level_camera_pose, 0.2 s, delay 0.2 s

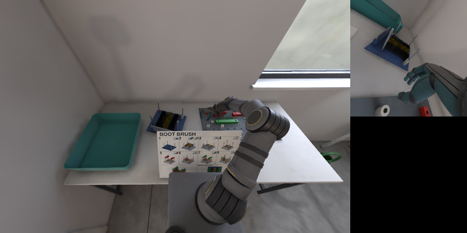R 210 643 524, -6 100 -6, -79 -1 61, 29, tips 12 19 105, 20 60 106, 6 60 106. Base. Head 0 50. Camera 750, 0 77 64, 100 0 0
R553661381494600494421499561029t500500500i500500500m500500500 B500500500 E500500

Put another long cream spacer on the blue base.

R562667376500600501413500550029
